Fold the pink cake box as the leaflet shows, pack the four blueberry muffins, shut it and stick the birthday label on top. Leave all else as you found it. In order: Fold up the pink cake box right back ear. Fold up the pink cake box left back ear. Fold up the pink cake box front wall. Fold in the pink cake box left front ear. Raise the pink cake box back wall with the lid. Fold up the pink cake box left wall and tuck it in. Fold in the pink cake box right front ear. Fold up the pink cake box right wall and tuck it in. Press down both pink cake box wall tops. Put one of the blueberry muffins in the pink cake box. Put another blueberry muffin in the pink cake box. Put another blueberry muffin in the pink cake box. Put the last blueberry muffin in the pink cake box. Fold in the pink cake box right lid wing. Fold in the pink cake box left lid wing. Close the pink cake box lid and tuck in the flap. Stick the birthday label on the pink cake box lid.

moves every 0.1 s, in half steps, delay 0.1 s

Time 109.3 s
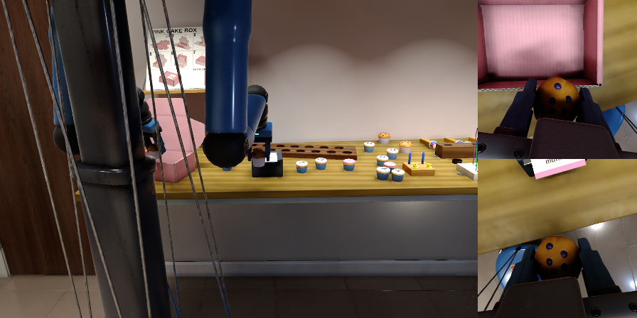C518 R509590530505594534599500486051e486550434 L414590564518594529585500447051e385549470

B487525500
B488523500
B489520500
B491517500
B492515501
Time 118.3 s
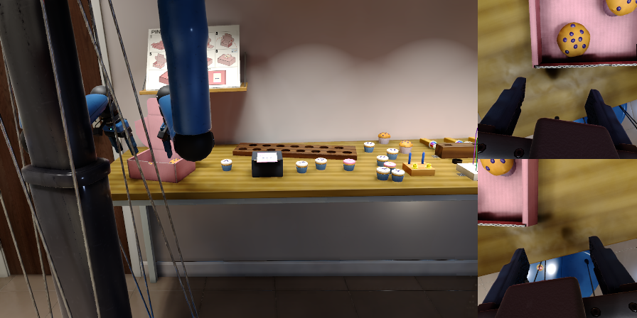C518 R451590545504595531599500487076e475553455 L396590564516595526585500447076e370551473

B499463500
B500474500
B501490500
B501498500
B503498500
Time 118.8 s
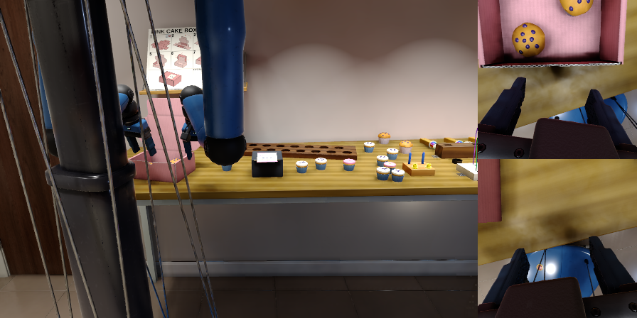C518 R461590541504595531599500487076e486553450 L406589561516595526585500448076e382551469

B507491500
B510484500
B512478500
B514474500
B517471500
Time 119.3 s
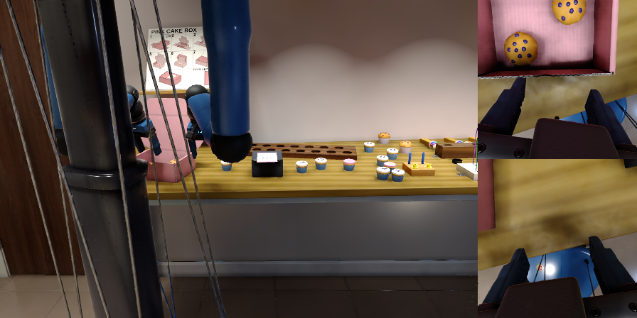C518 R474590543504595531599501487076e496553452 L419589563516595526585500448076e392551471

B519468500
B521465500
B523461500
B526457500
B528454500
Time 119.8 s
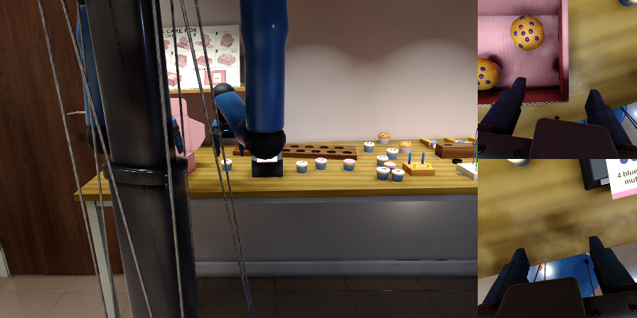C518 R494590548504595531599500487076e520553457 L439590567516595526585500448076e415551475

B529451500
B531448500
B532446500
B534444500
B535441500
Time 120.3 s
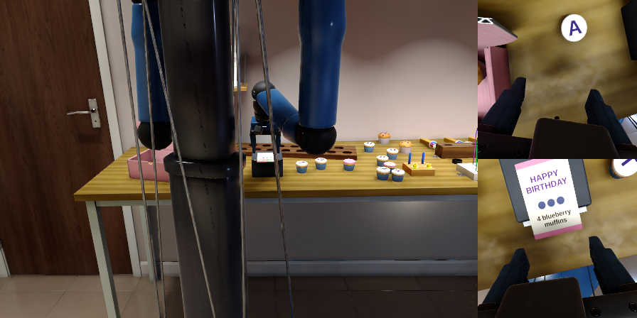C518 R531590554504595531599500487076e553553463 L476589574516595526585500448076e448551481

B536440500
B536439500
B537437500
B538436500
B538437500
